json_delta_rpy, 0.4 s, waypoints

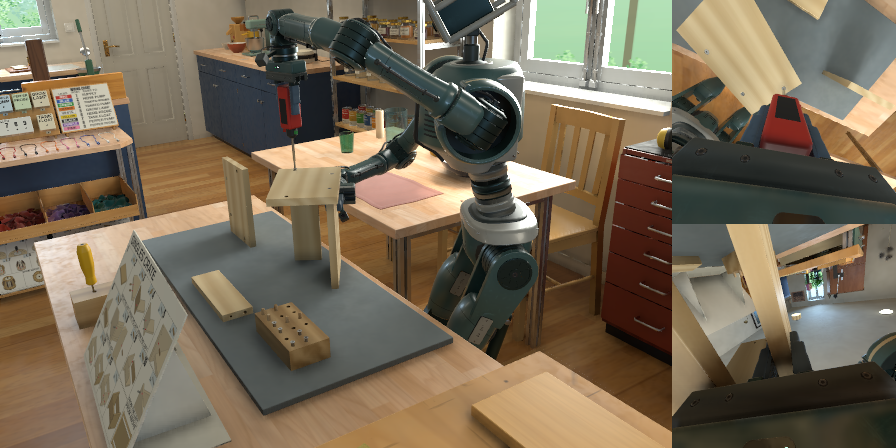R 376 33 191, 2 100 0, -100 2 1, 18. L 477 -26 437, 0 -1 -100, 68 -73 0, 42. Base. Camera 311 1535 737, 4 -93 -37, -100 -2 -5

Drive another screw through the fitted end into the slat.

{"right": {"position": {"x": 0.8, "y": -1.4, "z": 0.3}, "rotation": {"roll": -0.4, "pitch": 0.3, "yaw": 1.2}, "grip": 0.00}, "left": {"position": {"x": 1.6, "y": -1.3, "z": -20.0}, "rotation": {"roll": 0.6, "pitch": -0.2, "yaw": -2.4}, "grip": 0.29}, "base": {"forward": -0.1, "left": 0.0, "turn_left": 0.0}}
